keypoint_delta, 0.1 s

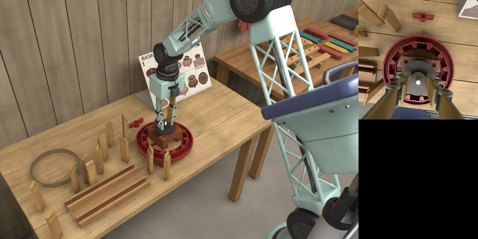R -5 926 1079, 0 100 0, 76 0 65, 39. Base. Camera 1096, 4 64 76, 100 -6 0

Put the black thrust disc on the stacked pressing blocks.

R500503500529501525470501475
